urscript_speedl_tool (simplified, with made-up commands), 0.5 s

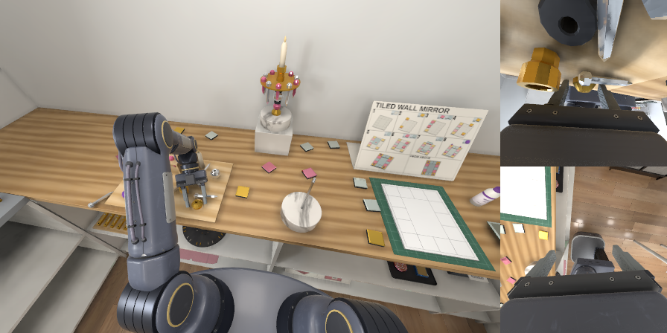R 499 312 -1, 0 100 0, 7 0 -100, 110. L -210 629 360, 16 69 -70, 97 0 22, 56. Base. Head 8 49. Camera 1504, 0 75 66, 100 0 0

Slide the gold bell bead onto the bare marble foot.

right: speedl(in_tool([0.000, 0.000, 0.000, 0.00, 0.00, 0.00]), a=5)
right: rq_move(0)
left: speedl(in_tool([0.002, 0.000, 0.000, 0.00, 0.00, 0.00]), a=5)
left: rq_move(169)
set_base([0.000, 0.000, 0.000])
set_head([0.00, 0.00])
